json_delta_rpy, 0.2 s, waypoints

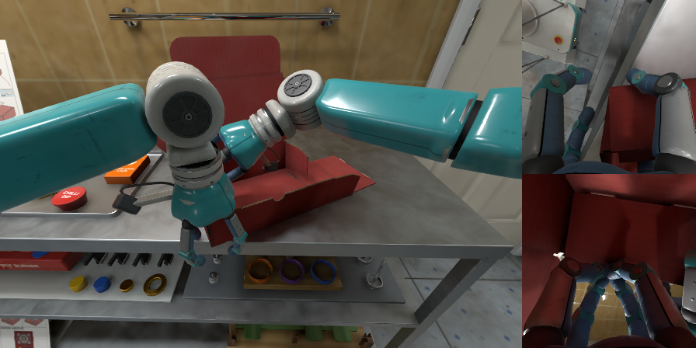R 474 109 842, -16 83 -54, -90 10 42, 0, tips 0 -7 119, 3 0 119, 0 7 121, -4 0 122. L 387 74 778, 3 -1 -100, 43 90 1, 53, tips 0 33 125, 33 0 125, 0 -33 125, -29 0 125. Base. Head 0 34. Camera 165 0 1056, 82 0 -57, 0 -100 0

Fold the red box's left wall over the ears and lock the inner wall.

{"right": {"position": {"x": 0.1, "y": -0.2, "z": 0.1}, "rotation": {"roll": -0.1, "pitch": 0.0, "yaw": -0.3}, "thumb": {"thumb_x": 0.0, "thumb_y": 18.9, "thumb_z": -14.0}, "index": {"index_x": -28.5, "index_y": 0.0, "index_z": -25.5}, "middle": {"middle_x": 0.0, "middle_y": -32.0, "middle_z": -28.5}, "ring": {"ring_x": 34.0, "ring_y": 0.0, "ring_z": -32.5}}, "left": {"position": {"x": 0.0, "y": 2.0, "z": -2.0}, "rotation": {"roll": 0.0, "pitch": 0.1, "yaw": 0.1}, "grip": 0.34, "thumb": {"thumb_x": 0.0, "thumb_y": -4.4, "thumb_z": -1.5}, "index": {"index_x": -5.1, "index_y": 0.0, "index_z": -1.7}, "middle": {"middle_x": 0.0, "middle_y": 5.3, "middle_z": -1.7}, "ring": {"ring_x": 0.8, "ring_y": 0.0, "ring_z": 0.1}}, "head": {"pan": -0.2, "tilt": -0.1}}
